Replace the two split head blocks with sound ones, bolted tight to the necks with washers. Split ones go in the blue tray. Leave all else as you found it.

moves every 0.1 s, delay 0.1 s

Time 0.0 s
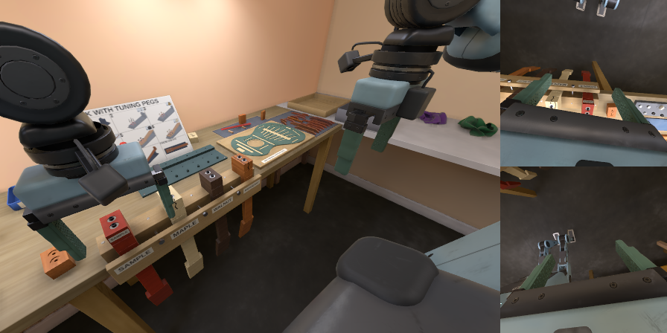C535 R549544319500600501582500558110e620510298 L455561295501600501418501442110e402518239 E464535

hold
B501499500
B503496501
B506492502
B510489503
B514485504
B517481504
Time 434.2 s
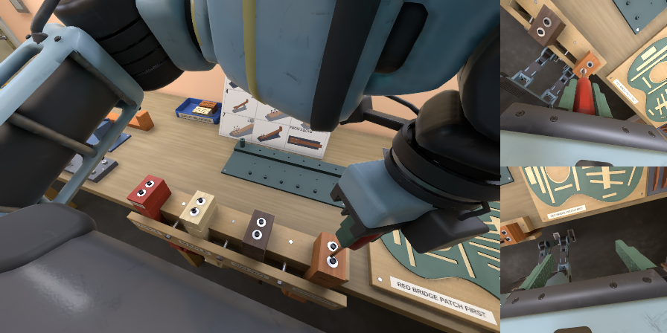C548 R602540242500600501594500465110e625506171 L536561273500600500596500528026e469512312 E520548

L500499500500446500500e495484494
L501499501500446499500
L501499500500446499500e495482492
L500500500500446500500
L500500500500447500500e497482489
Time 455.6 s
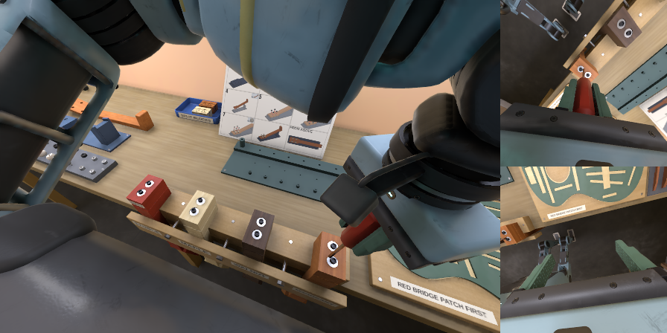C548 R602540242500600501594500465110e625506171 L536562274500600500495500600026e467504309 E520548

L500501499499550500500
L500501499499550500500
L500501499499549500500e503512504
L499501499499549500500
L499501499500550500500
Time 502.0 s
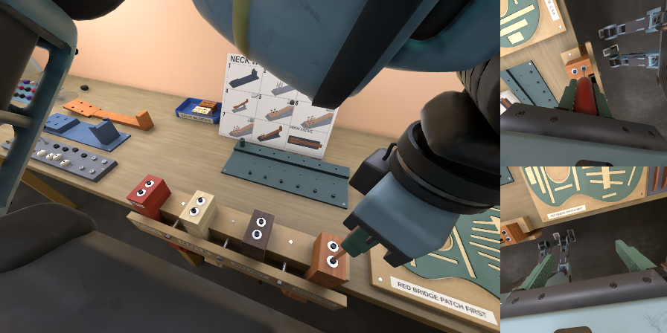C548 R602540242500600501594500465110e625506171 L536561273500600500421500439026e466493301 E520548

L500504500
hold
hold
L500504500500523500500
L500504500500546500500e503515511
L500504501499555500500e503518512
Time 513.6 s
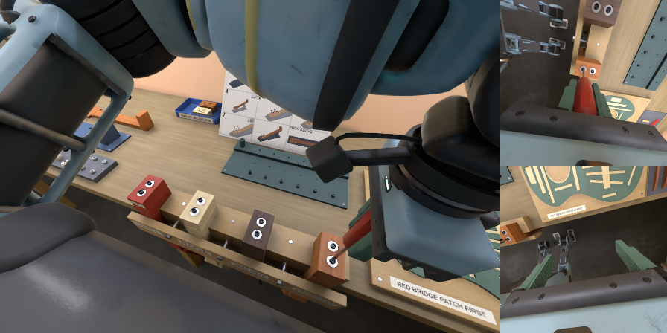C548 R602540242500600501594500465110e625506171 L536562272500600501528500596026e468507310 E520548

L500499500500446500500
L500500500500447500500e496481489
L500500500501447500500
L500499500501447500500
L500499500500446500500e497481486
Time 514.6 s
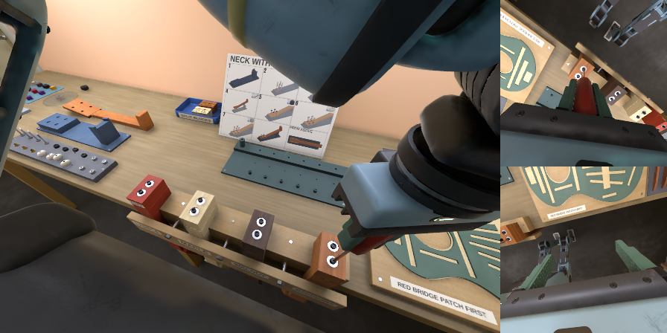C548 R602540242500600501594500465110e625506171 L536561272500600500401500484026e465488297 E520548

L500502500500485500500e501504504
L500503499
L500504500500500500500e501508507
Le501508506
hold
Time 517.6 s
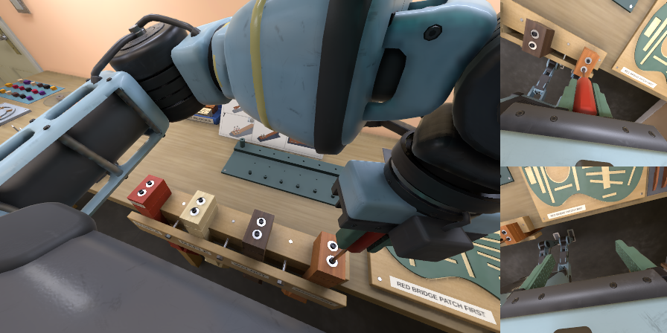C548 R602540242500600501594500465110e625506171 L536563272500600499599500487026e473525314 E520548

L500501501501519500500e497491499
L500501501500539500500e499495499
L500501501500550500500e498493499
L500501501500552500500e499495499
L500501501500552500500
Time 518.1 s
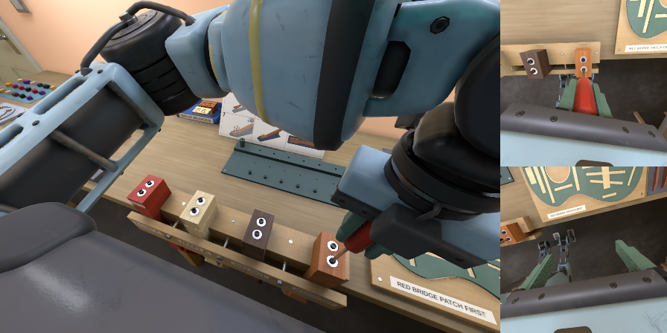C548 R602540242500600501594500465110e625506171 L536563272500600499575500434026e472522314 E520548

L500501501501552500500e500500500
L500501501500553500500e499495499
L500501501500550500500
L500501501500533500500
L500501501501513500500
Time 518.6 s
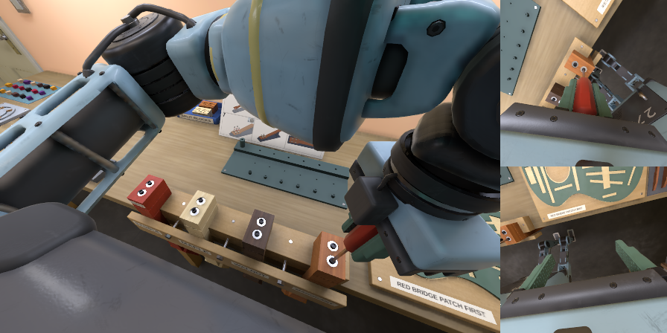C548 R602540242500600501594500465110e625506171 L536563272500600500493499400026e472523314 E520548

hold
hold
L500498501501495500500
L500496501501487500500
L500495501501472500500e498490498
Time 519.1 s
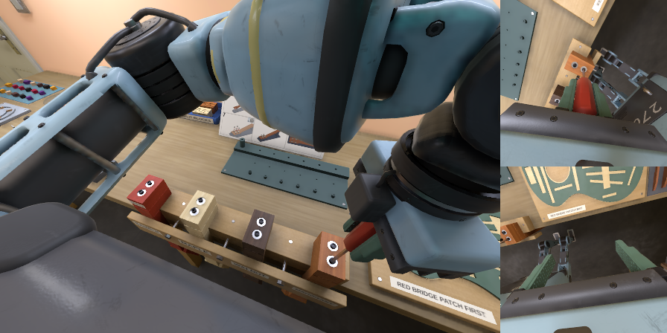C548 R602540242500600501594500465110e625506171 L536563272500600500492500400026e473523314 E520548

L500498501501457500500e497486497
L500499500500451499500
L500499499500450499500e497485496
L500500499500450500500
L500500499500449500500
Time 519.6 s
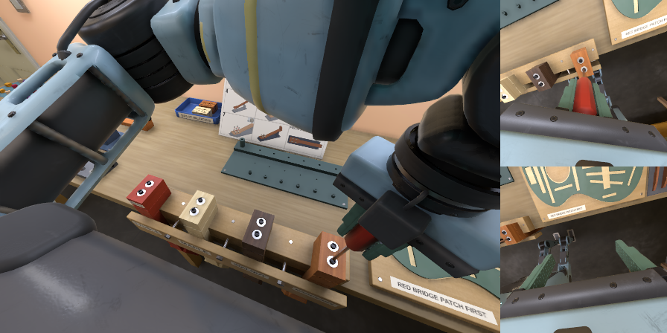C548 R602540242500600501594500465110e625506171 L536562272500600500568500426026e471517313 E520548

L500500500500449500500e496484495
L500499500501449500500
L500499500501450500500
L500500500500450500500e496485494
L500500500500449500500
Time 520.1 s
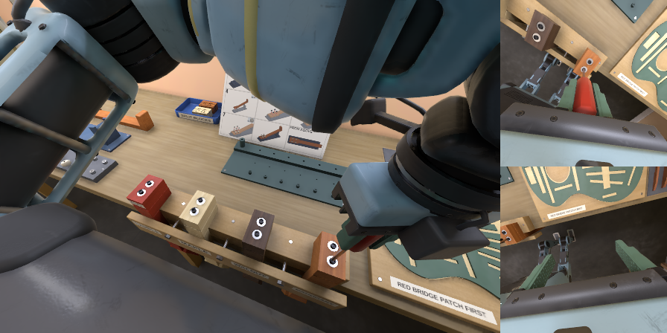C548 R602540242500600501594500465110e625506171 L536562272500600500599500512026e469509311 E520548

L500499500500449500500e496483492
L500499500501449500500
L500500500501449500500e497482490
L500500499500450500500
L500500500500450500500e497482489
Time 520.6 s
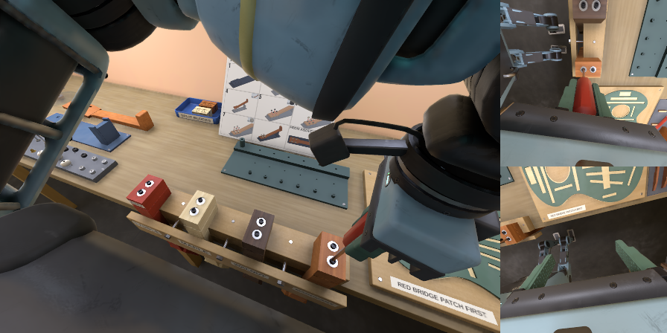C548 R602540242500600501594500465110e625506171 L536561272500600500547500588026e467500306 E520548

L500500500500450499500e498488492
L500500500501449499500e499494495
L500500500501449500500e500500500
L500499500500449500500e501499499
L500500500500449500500e500500500
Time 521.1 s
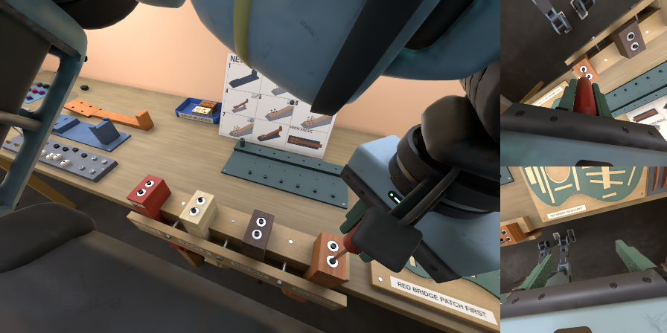C548 R602540242500600501594500465110e625506171 L536562272500600500455500590026e466495303 E520548

L500500501500453500500e500501500
L500501500500471500500e501504503
L500503500500489500500
L500504500e501506504
L500504500
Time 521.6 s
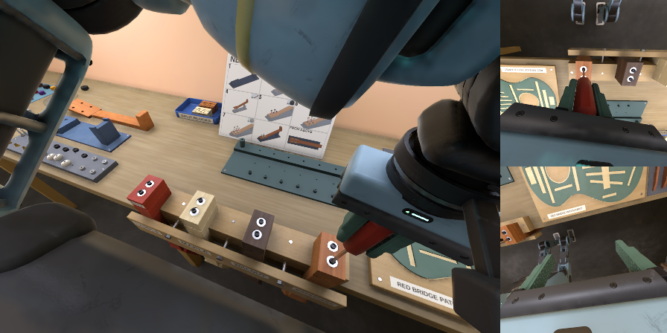C548 R602540242500600501594500465110e625506171 L536563272500600500415500553026e466496303 E520548

hold
hold
hold
L500503500500523500500
L500503500500546500500
L500503500499555500500e504519511
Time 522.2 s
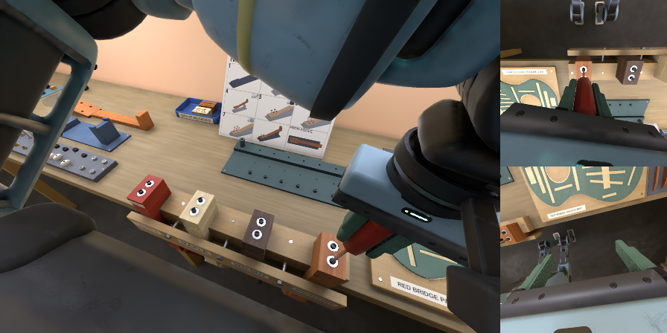C548 R602540242500600501594500465110e625506171 L536562272500600500422500563026e467498305 E520548

L500503501499552501500
L500503500500533500500
L500503500500513500500
hold
hold
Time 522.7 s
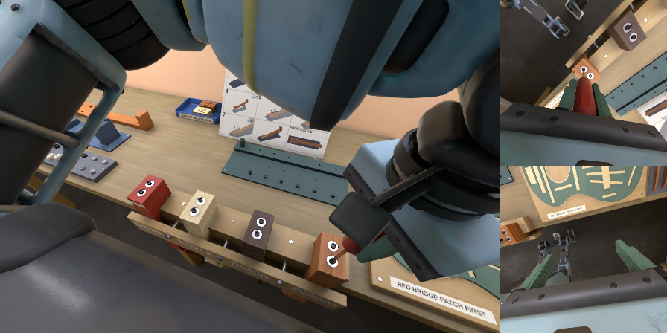C548 R602540242500600501594500465110e625506171 L536563272500600500480500598026e468505309 E520548

L500502500500523500500
L499501500500546500500e503514506
L499501500500555500500
L500501501500556501500e504516506
L500501501500557501500
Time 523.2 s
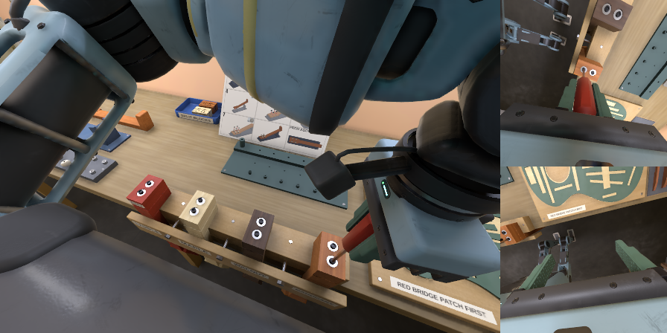C548 R602540242500600501594500465110e625506171 L536562272501600500533500594026e469510311 E520548

L500501501500552500500
L499501501500533500500e502508502
hold
hold
hold
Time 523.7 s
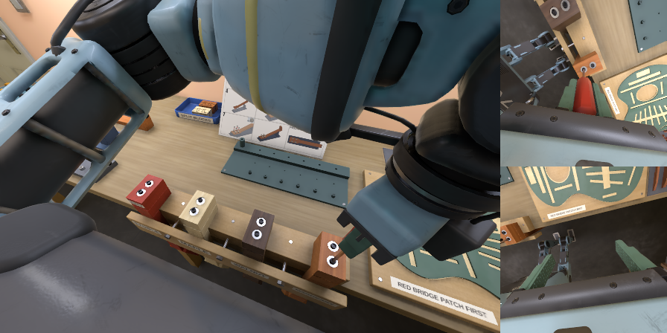C548 R602540242500600501594500465110e625506171 L536562272500600499587500550026e470515313 E520548

L500501501501523501500
L500501501500546501500
L500501501500555500500e504514503
L499501501500556500500
L500501501500556500500
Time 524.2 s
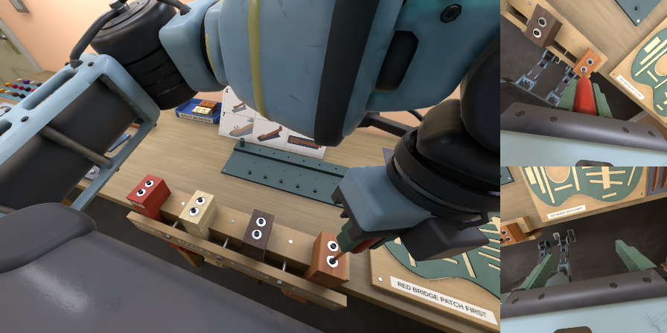C548 R602540242500600501594500465110e625506171 L536562272500600499600500499026e472520314 E520548

L500501501500551500500e504510501
L500501501500533500500
L500501501501513500500
hold
hold
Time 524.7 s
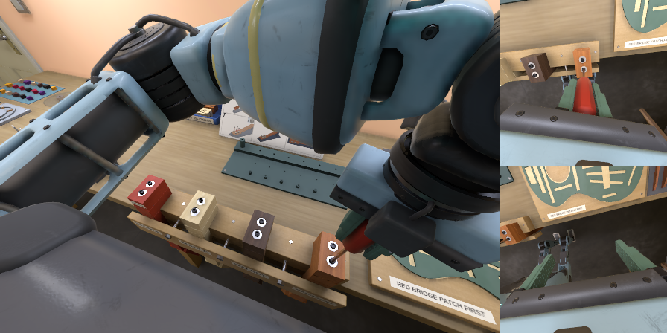C548 R602541242500600501594500465110e625506171 L536563272500600500576499435026e473525315 E520548

L500501501500523501500e498493499
L500501501500542501500e499495499
L500501501500532500500
hold
hold
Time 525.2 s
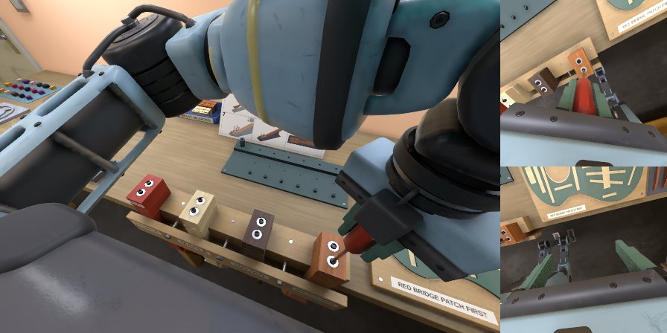C548 R602540242500600501594500465110e625506171 L536562272501600500546499411027e472523314 E520548

hold
L500501501501497501500
L501501501501492501500
L501500501500489501500
L500500501500489500500
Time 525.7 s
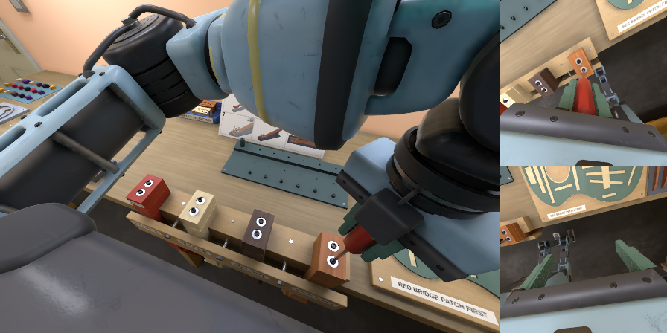C548 R602540242500600501594500465110e625506171 L536562272500600500549500413026e473523314 E520548

L500500501501493500500
L500500501501497500500
hold
hold
L500499501
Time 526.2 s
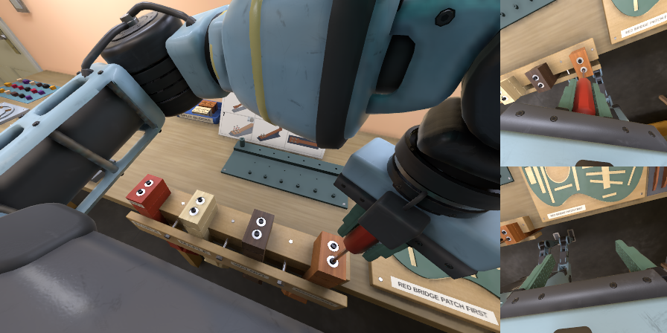C548 R602540242500600501594500465110e625506171 L536562272500600499559500419026e472522314 E520548

L500498501
L500497501
L500495501
L500494501
L500495499e498493499
L500495499e498490498
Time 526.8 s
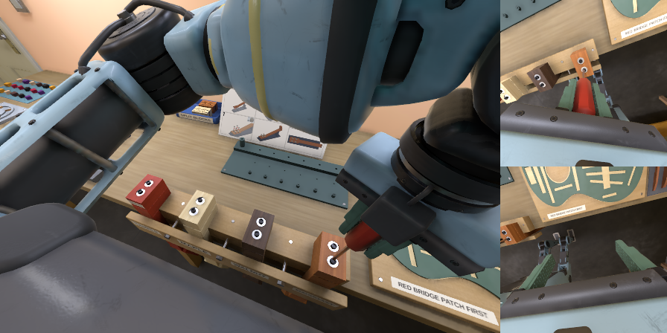C548 R602540242500600501594500465110e625506171 L536560272500600500559500419026e473521313 E520548

L500495499500496500500e496485497
L500497500500477500500e494481496
L500497500500457500500
L500497500500448500500e494482495
L500499500501447500500
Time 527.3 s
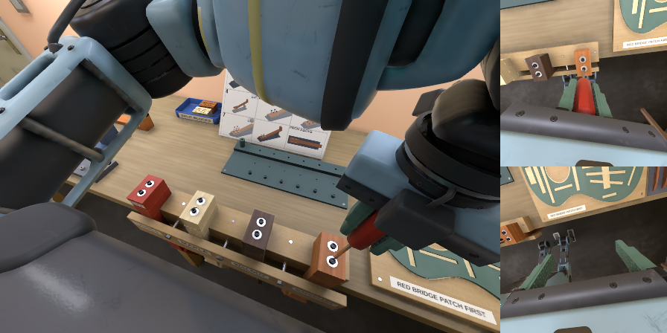C548 R602540242500600501594500465110e625506171 L536559273500600500582500443026e470514312 E520548

L500499500501447500500e494482494
L500498499500448499500e496488496
L500498500500448499500
L500499500500447500500
L500499500500446500500e496482491
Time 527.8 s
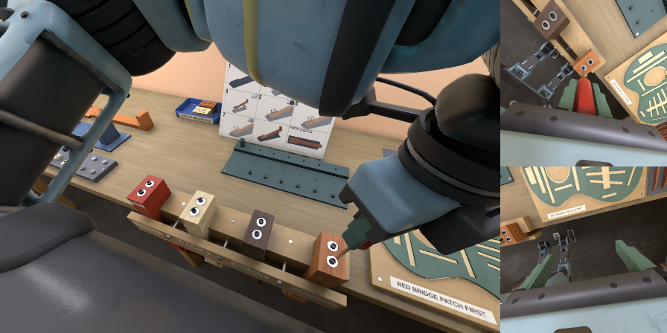C548 R602540242500600501594500465110e625506171 L536558272500600500593500537026e468506309 E520548

L500498500501445500500
L500498500501445500500e496479488
L500498499500445500500
L500498500500445500500e496480486
L500498500500446500500
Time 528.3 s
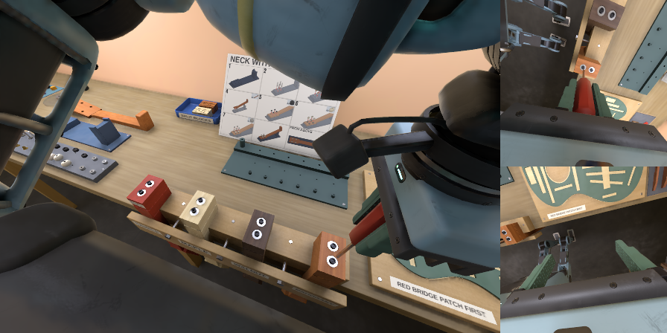C548 R602540242500600501594500465110e625506171 L536558272500600500517500599026e466496304 E520548

L500498499501446500500e496480484
L500498499501446500500
L500499500500447500500e498489491
L500499500500448499500e498496497
L500499501501448499500e499500500
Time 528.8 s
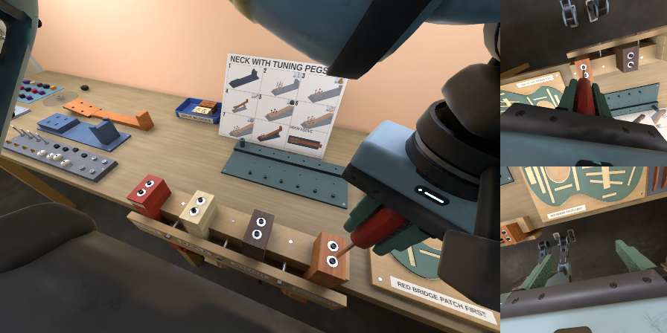C548 R602540242500600501594500465110e625506171 L536557272500600500426500567026e464487297 E520548

L500498500501448500500e500502502
L496498502500462500500e497505507
L489500505500480500500e490509513
L477500511500487500500e480514521
L467500516500486500500e469519527
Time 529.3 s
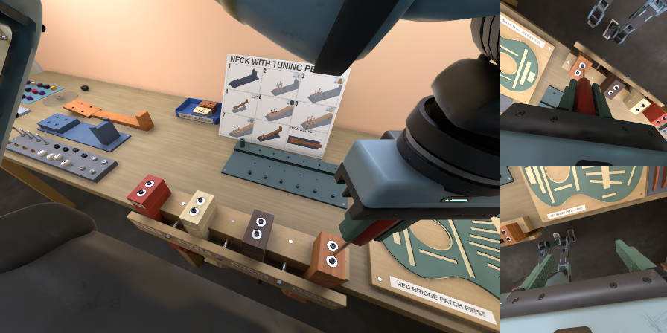C548 R602540242500600501594500465110e625506171 L534556273500600500400500498026e462489299 E520548

L460499520500483500500e461519526
L456500521500482501500e457518522
L456499521500482501500e454512514
L456499520500481500500e451505505
L456499520500481500500
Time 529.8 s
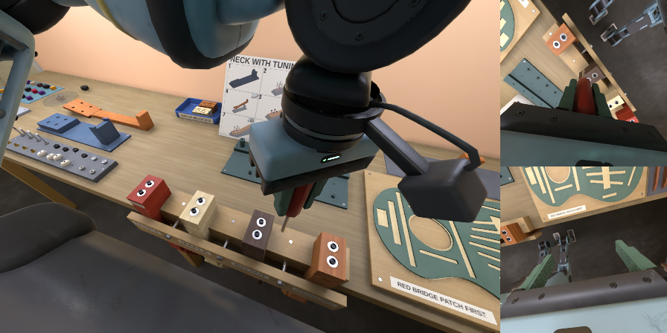C548 R602540242500600501594500465110e625506171 L513556284500600500406500467026e441498311 E520548

L456499521500481501500
L456500521500482501500
L456500520501482501500
L458499520501482500500
L460499519500483500500e457520493
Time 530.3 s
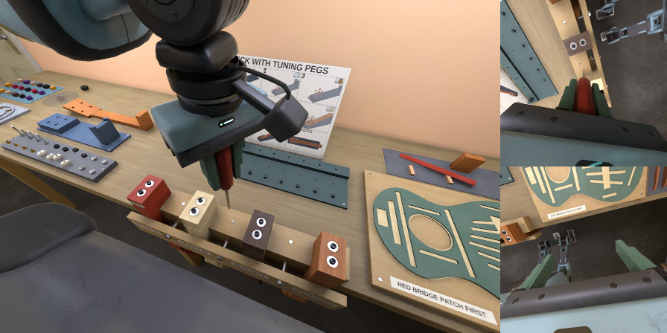C548 R602540242500600501594500465110e625506171 L489556295500600500423500436026e413502310 E520548

L468501515500486501500e468519495
L481505509500492501500
L492505504500497501500
hold
hold
